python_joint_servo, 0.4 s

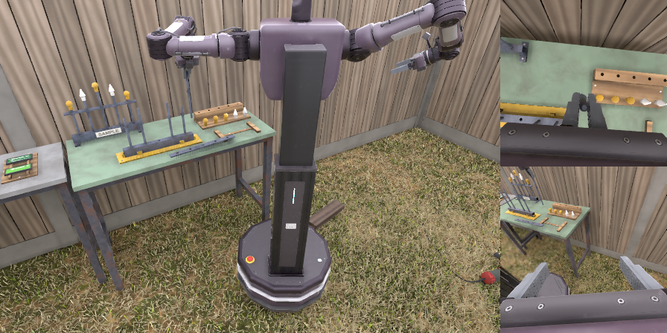R joints 46 136 -82 107 -8 78 -126, 265 -485 1184, 45 74 -50, 86 -52 0, 110. L joints 88 98 -82 110 -78 -13 -49, 426 522 1096, 34 20 -92, 51 -86 1, 11. Torso joints 828. Base. Camera -1188 164 1615, 83 1 -56, 1 -100 0
right.servo_j([0.798, 2.378, -1.434, 1.864, -0.135, 1.356, -2.207])
right.gripper.move(0.110)
left.servo_j([1.531, 1.708, -1.427, 1.923, -1.360, -0.230, -0.849])
left.gripper.move(0.011)
torso.move(0.828)
base.move(0.000, 0.000, 0.000)

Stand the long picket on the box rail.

right.servo_j([0.799, 2.380, -1.429, 1.863, -0.137, 1.359, -2.203])
left.servo_j([1.362, 1.929, -1.315, 1.939, -1.321, -0.211, -0.749])
left.gripper.move(0.000)
torso.move(0.825)
